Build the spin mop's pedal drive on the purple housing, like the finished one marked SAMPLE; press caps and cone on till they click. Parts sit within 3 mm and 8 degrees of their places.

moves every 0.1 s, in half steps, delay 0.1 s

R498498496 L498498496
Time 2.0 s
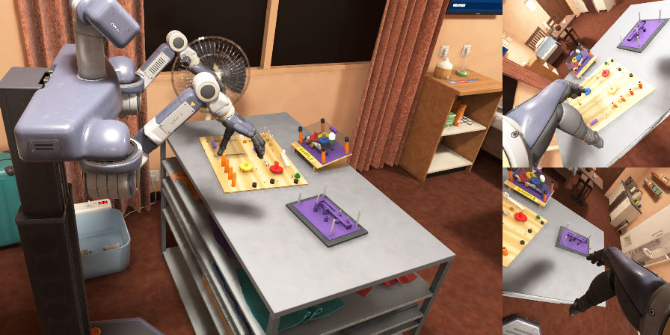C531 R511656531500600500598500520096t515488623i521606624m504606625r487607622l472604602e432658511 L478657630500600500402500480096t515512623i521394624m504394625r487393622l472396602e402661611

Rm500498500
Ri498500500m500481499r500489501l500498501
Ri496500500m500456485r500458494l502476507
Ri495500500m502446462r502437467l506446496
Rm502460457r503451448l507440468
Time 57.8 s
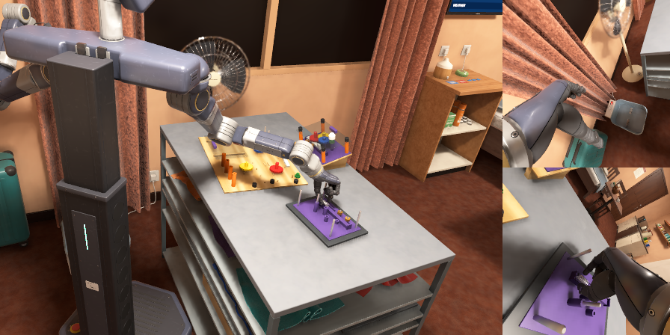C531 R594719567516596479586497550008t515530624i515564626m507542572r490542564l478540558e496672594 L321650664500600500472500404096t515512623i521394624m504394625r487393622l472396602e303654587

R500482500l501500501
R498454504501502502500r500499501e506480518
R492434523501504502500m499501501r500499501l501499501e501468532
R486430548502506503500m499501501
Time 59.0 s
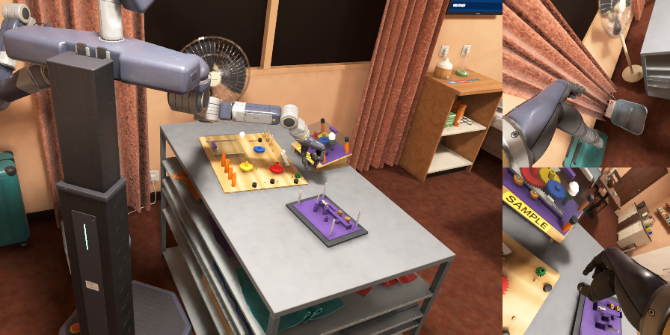C531 R581705609506599487594498535009t515530624i515564626m506543574r490540566l479539559e478658610 L321650664500600500472500404096t515512623i521394624m504394625r487393622l472396602e303654587

R471506596507510502500e469482512
R470506594508510504500
R471504593508512504500
R471506593508512504500
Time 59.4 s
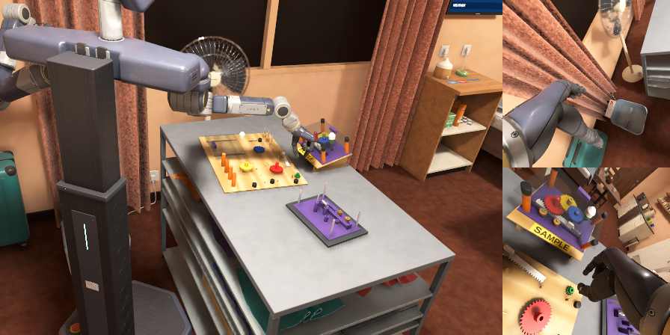C531 R574706630503600492596499527009t515530624i515564626m506543574r490540566l479539559e472655612 L321650664500600500472500404096t515512623i521394624m504394625r487393622l472396602e303654587

R470506594508512501500
R470504594508510501500
R470508591508510504500e506488505
R474512586508512504500e516488505
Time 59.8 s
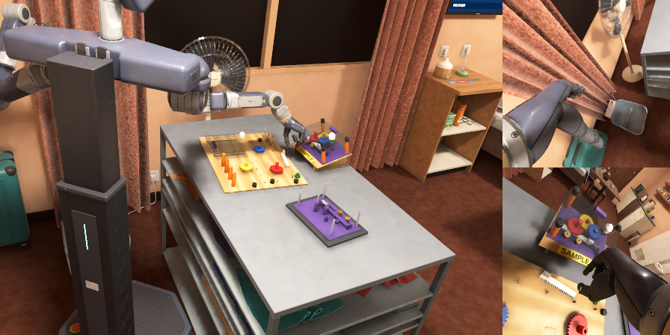C531 R567707651501600497598500519009t515530624i515564626m506543574r490540566l479539559e471653613 L321650664500600500472500404096t515512623i521394624m504394625r487393622l472396602e303654587

R480520567507510502500e517498500
R488532538e516508495
R496530515503502500500e511510495
R500514503e505506496
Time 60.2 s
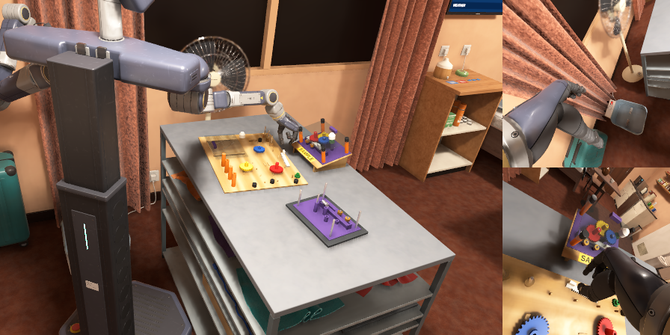C531 R564713662500600500599500514009t515530624i515564626m506543574r490540566l479539559e474654613 L321650664500600500472500404096t515512623i521394624m504394625r487393622l472396602e303654587

Re502500499
hold
hold
hold
hold
